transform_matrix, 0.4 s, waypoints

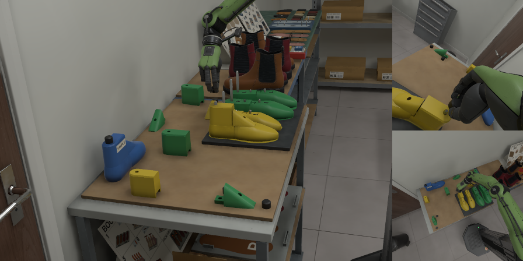R 170 -695 202, 1 4 -100, 99 11 1, 17, tips 16 29 124, 24 61 126, 7 61 125, -10 42 57. Base. Camera 1603 -78 746, -82 -40 -41, -41 91 -7
matrix: -0.115 0.993 0.011 0.170 0.993 0.115 0.037 -0.695 0.036 0.015 -0.999 0.202; gripper: 0.017; thumb: 0.016 0.029 0.124; index: 0.024 0.061 0.126; middle: 0.007 0.061 0.125; ring: -0.010 0.042 0.057
base: 0.000 0.000 0.000

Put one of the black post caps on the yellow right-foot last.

matrix: -0.115 0.993 0.011 0.170 0.993 0.114 0.038 -0.695 0.036 0.015 -0.999 0.156; gripper: 0.002; thumb: 0.016 0.036 0.122; index: 0.023 0.055 0.124; middle: 0.006 0.058 0.123
